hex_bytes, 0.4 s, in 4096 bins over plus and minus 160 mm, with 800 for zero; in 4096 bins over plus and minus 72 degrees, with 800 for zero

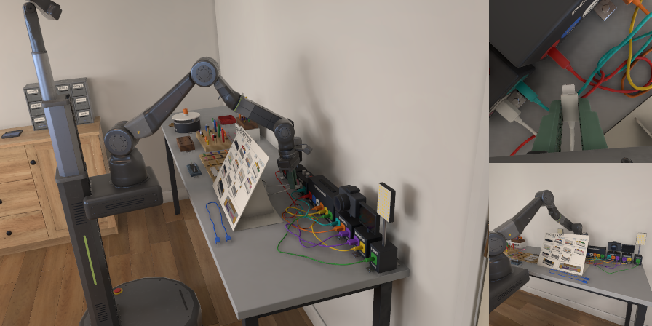R 142 733 1587, 12 99 -5, -41 0 -91, 16. Base. Camera 1619, -3 37 93, 100 7 0

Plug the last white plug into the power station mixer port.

A7FAAA8DC876836501FFF800800800
